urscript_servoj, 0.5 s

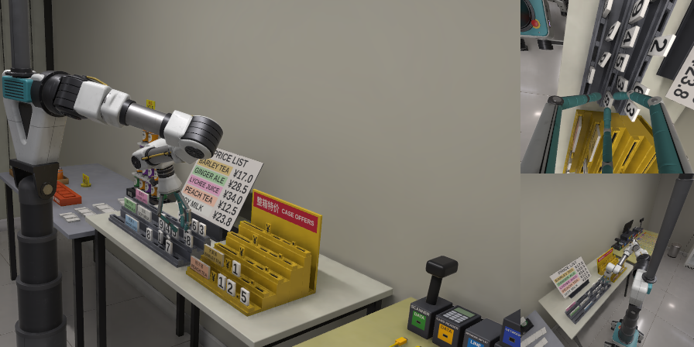R joints 66 68 -109 140 35 -78 113, 390 -275 126, 25 -13 -96, 84 -46 28, 28, tips 0 -20 199, 18 10 199, -17 10 200. Torso joints 528. Base. Camera -898 -1525 774, 79 56 -24, 59 -80 6
servoj([1.1495, 1.1925, -1.9101, 2.4489, 0.6024, -1.3607, 1.9674])
rq_move(215)
set_thumb([0.000, -0.020, 0.199])
set_index([0.018, 0.010, 0.199])
set_middle([-0.017, 0.010, 0.200])
set_torso([0.528])
set_base([0.000, 0.000, 0.0000])

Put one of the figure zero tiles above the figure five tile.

servoj([1.0628, 0.9241, -1.9394, 2.3451, 0.4824, -1.4926, 2.2064])
set_thumb([0.000, -0.020, 0.200])
set_base([0.000, 0.000, -0.0001])
